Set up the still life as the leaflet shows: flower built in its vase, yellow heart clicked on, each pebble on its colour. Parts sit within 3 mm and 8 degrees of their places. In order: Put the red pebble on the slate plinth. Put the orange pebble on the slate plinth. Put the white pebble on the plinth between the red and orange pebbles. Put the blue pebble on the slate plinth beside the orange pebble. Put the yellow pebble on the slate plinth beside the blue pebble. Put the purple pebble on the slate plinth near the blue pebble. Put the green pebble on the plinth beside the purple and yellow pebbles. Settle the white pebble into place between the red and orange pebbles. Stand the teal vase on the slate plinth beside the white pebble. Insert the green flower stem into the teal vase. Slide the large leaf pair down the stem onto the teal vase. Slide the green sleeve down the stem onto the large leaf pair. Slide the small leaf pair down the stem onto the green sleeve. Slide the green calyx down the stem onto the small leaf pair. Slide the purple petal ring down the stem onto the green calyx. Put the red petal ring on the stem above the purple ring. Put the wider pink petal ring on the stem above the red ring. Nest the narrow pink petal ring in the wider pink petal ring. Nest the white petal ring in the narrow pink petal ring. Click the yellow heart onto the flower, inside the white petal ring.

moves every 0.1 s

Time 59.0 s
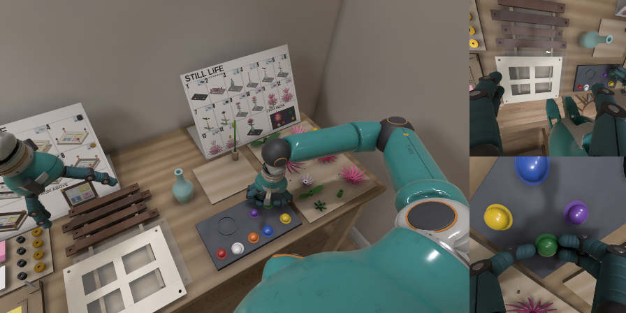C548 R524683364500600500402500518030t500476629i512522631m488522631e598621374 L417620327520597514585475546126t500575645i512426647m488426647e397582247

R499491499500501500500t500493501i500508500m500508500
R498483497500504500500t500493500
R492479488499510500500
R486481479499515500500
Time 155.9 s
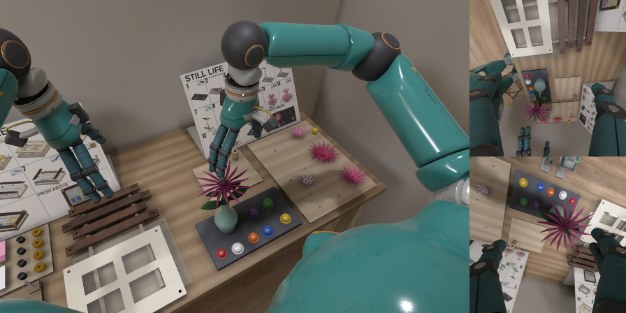C548 R502609353497600500438498422123t500429646i512569647m488569647e570571380 L433600335519598507467500594126t500575645i512426647m488426647e421572263

R531503526t500504500i500496500m500496500e538495511
R537515531e544507515
R537524531499499500500t500501501i500498501e543516515
R535528530t500501500i500499500
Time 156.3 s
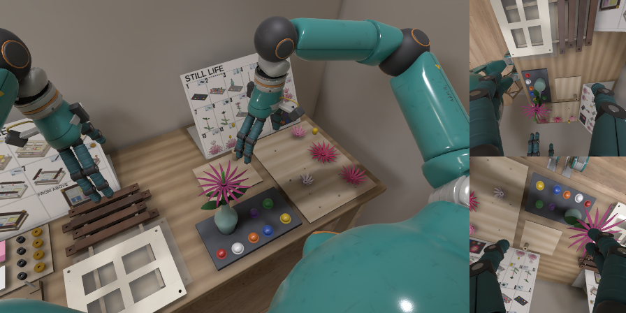C548 R516614365496600499438497421116t500433646i512566647m488565647e588573385 L434600335519598507467500594126t500575645i512426647m488426647e421573263

R535530529i500499500m500498500
R535529529t500501500
R535529530i500501500m500499500
R535529530t500502500i500499500m500499500
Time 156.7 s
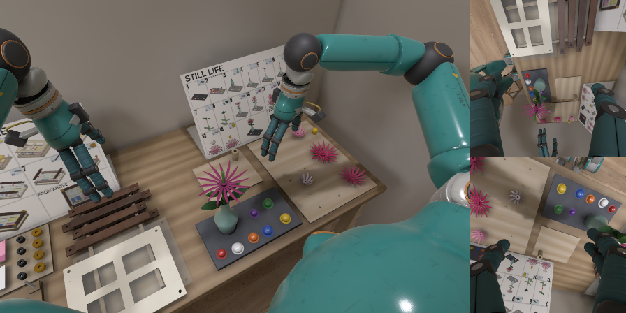C548 R532627377496600499438497421114t500434646i512565647m488563647e607581388 L434600335519598507467500594126t500575645i512426647m488426647e421573263

R536529530t500500499i500500499m500502499e540512496
R536529529e538508493
R535529529m500502500e535513493
R535530529499500499500
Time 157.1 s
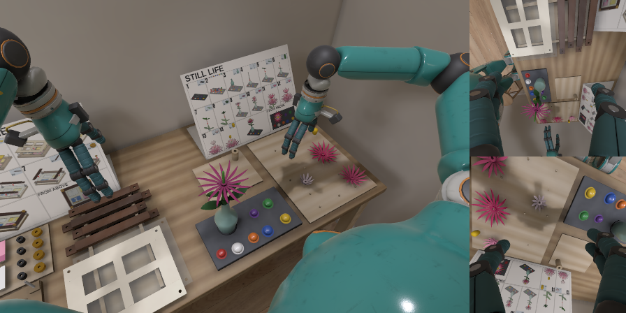C548 R547639389496600498438497421114t500434645i512565646m488565646e623587386 L434600335519598507467500594126t500575645i512426647m488426647e421572263

R535530530
R535528530
R536530529
R535531529
